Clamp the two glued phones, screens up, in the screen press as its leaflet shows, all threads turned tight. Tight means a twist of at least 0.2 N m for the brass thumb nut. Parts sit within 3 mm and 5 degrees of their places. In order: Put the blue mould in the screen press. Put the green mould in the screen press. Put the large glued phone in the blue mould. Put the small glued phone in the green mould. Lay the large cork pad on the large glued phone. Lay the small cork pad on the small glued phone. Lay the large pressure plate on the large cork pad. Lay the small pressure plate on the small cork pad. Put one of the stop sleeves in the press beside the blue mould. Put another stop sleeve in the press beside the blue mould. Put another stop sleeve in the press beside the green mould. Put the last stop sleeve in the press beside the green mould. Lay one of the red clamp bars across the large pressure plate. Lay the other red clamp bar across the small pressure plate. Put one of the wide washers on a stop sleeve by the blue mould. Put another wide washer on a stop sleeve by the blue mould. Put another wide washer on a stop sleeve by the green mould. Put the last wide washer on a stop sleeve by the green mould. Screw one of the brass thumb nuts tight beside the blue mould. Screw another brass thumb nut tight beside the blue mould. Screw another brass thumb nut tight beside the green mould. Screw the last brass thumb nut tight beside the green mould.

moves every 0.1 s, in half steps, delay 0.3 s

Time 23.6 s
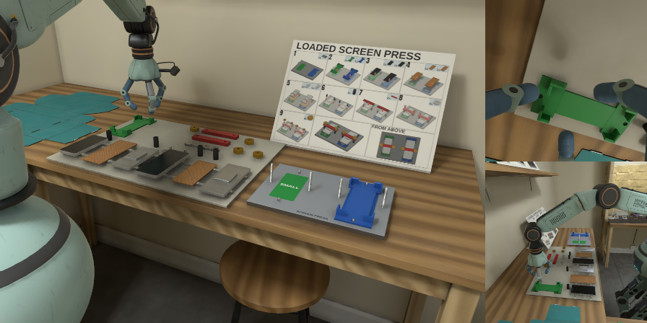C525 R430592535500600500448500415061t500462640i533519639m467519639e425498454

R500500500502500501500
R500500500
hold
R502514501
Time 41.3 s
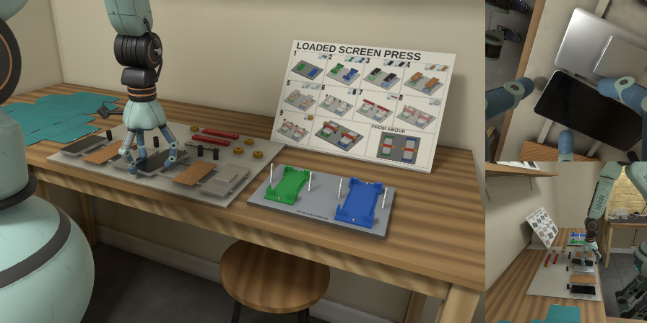C525 R448598455500600500554500584074t500455647i538522646m461522647e439455424

Ri491495500m499501500
Rt500501500i498499500m502499500
Rt500503499i493497498m507497498
hold
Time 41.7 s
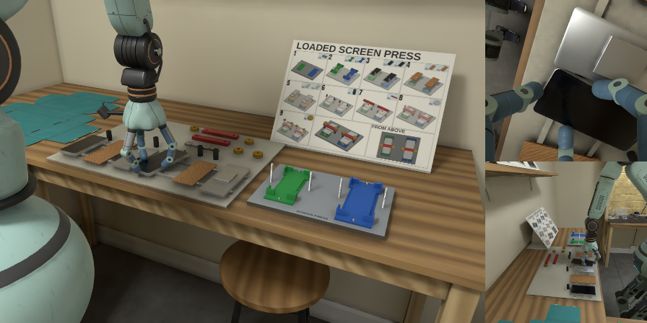C525 R449598455500600501554499584057t500466647i534519647m468518647e439455424

Rt500504498i492496498m508496498
Rt500504499
hold
hold
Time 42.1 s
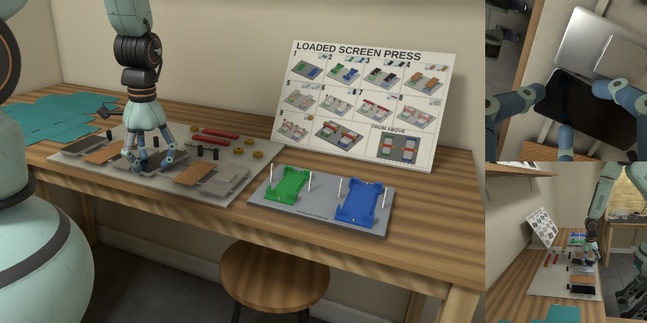C525 R449598455500600501554499584056t500468646i534519647m468518646e439455424

R507504493
R515504489
R519504487
R522504486i492497499
Rt500496500i495499499m503500499
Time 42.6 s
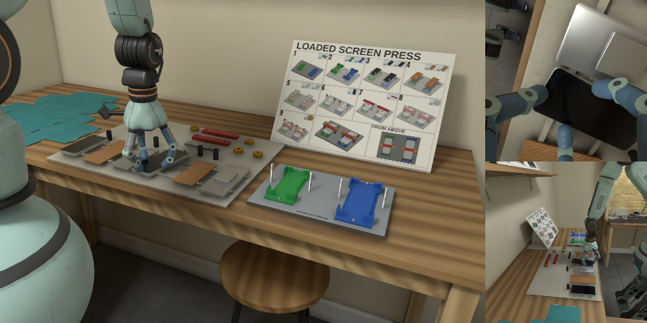C525 R450598454500600500554500584053t500471645i534518646m469516646e439455424

R505504496t500489501i500502500m497504500
Rt500485501i504505500m492507500
Rt500485501i505505500m491507500
Rt500491501i505506501
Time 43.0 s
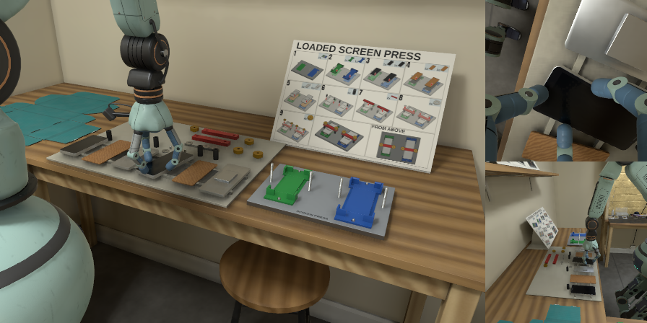C525 R453598452500600500554500584053t500470645i535517646m469516646e441455423

Rt500497500m497502500
Ri502504500
R500496500i500501500
R500482500i499499499
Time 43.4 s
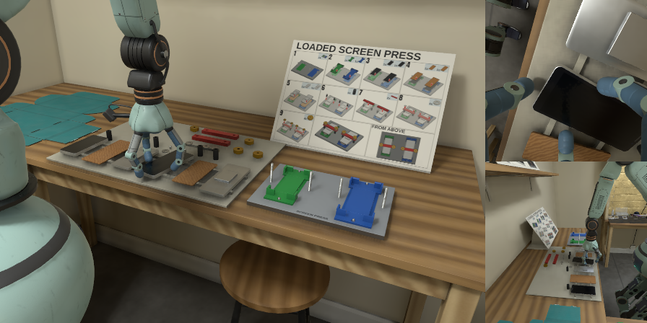C525 R453599452500600500554500584075t500455647i539522647m461522646e442455423

R500470500497500501500i499498500
R499468497495500504500
R498474496492500504500
R498484496
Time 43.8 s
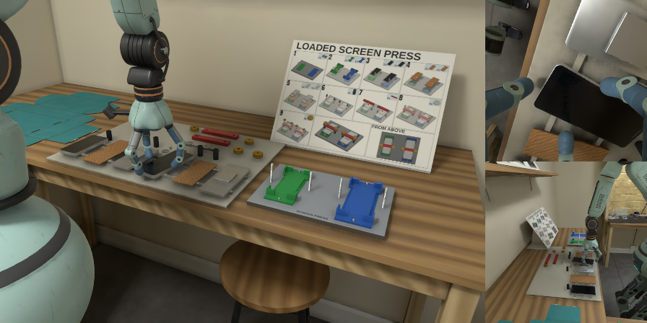C525 R453596452500600500554500584075t500455646i540524646m461523646e441454422

hold
R500500500499500502500
hold
hold
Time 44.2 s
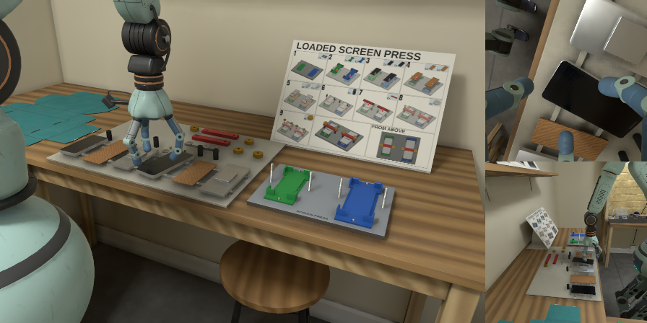C525 R452592451498600496554505584075t500455646i539523647m461523646e440451419

R496520499500502500500
R491538499500506500500
R493542500
R497534501
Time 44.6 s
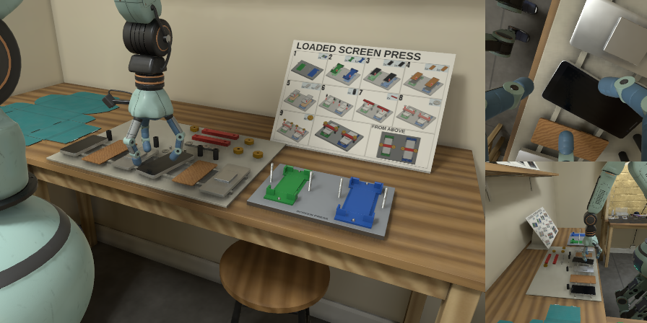C525 R452592451497600496554505584075t500455646i539523647m461523646e440451419

R500520500
hold
hold
Rt500506500i495497500m505497500
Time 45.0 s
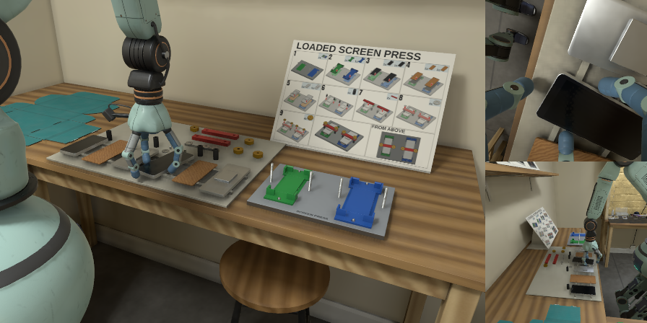C525 R451600451497600495556505582075t500455646i539523647m461523646e442456425

Rt500512500i490494500m510494500
Rt500512500i490494500m510494500
Rt500512500i500501500m499501500
Rt500499500i497500499m503500500
Rt500503499i489496497m510496498
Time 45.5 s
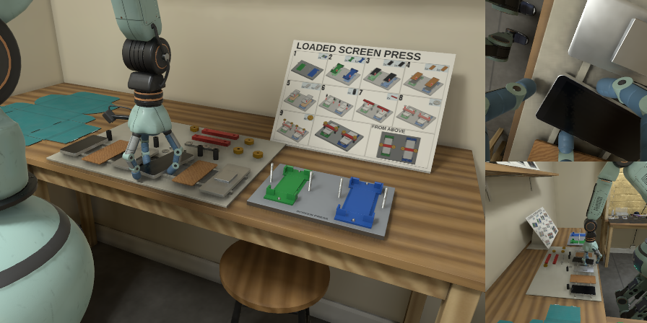C525 R451600451497600496556505583067t500460646i537521647m463521646e442457425

Rt500508496i481490494m519490495
Rt500514495i477488492m523488492
R498498499
R498486499t500511496
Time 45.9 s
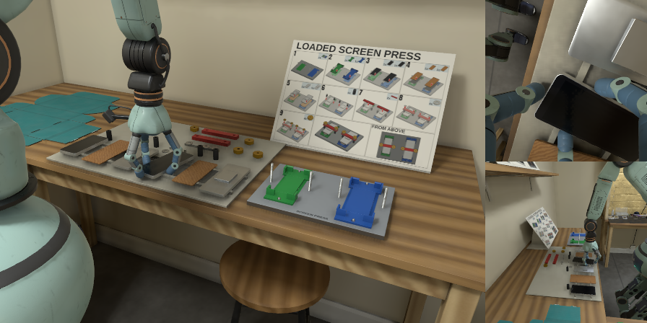C525 R451600451497600496556505583062t500466646i536520647m464520647e442457425

R500472500i477490493m522490493
R500460500
R500456500i477491493
R500470500
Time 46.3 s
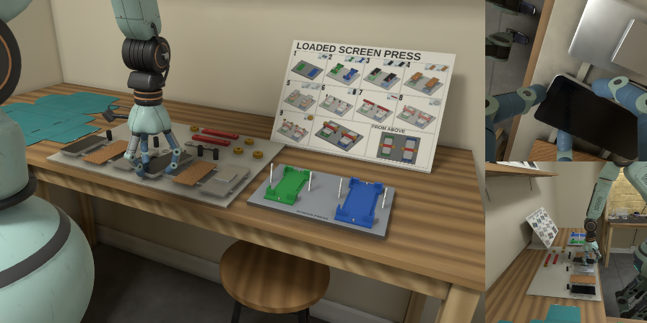C525 R451599451497600496556505583057t500469645i535518646m465518646e442456424

hold
hold
hold
R530488489501498498500
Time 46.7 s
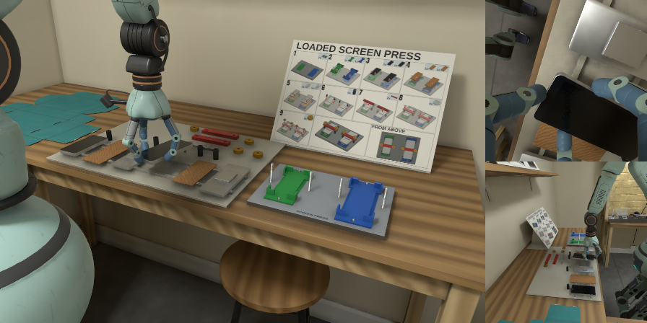C525 R451591451497600496556505583057t500469645i535518646m465518646e439451419

R561476479501496498500t500510497m523491493
R583470472500496500500
R592468469500496500500
R599468466500496500500
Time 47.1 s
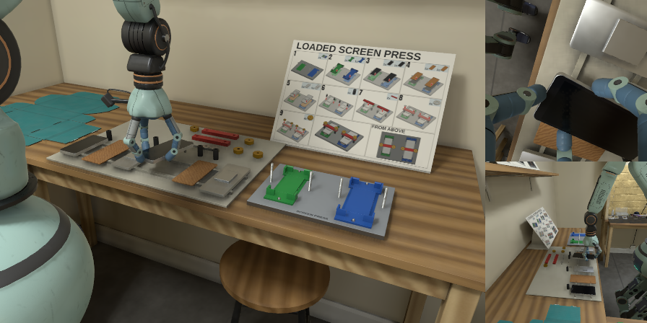C525 R453591450497600496556505583057t500469645i535518646m465518646e440450418

R602472466500496500500
R603480464501496498500
R603488464499496497500
R606494464498496499500
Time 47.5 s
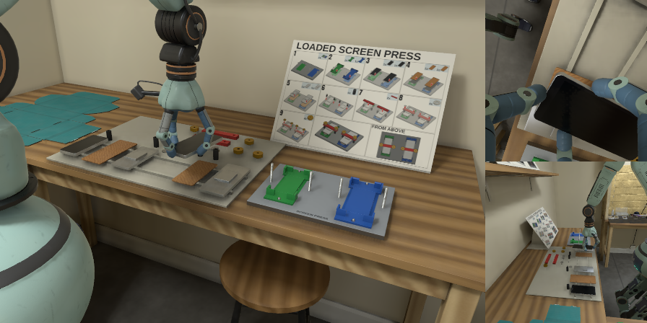C525 R472584444497600496553505585057t500469645i535518646m465518646e447447410

R604498465498496499500
R604500465499496497500i476492493m523492493
R604500465499494497500
R603500464
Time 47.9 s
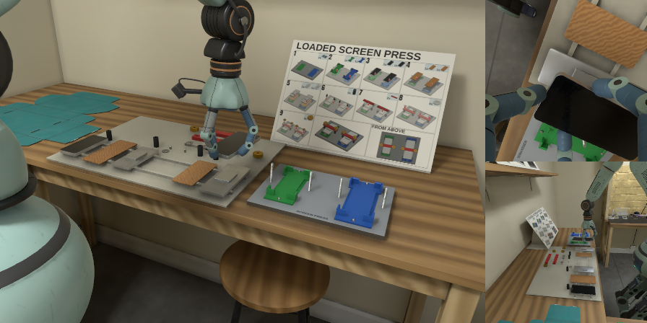C525 R495581436496600496550505586057t500469645i535518646m465518646e457449405

R603500464501496498500
R606500464501496498500
R604498465499496497500
R604498465499496497500
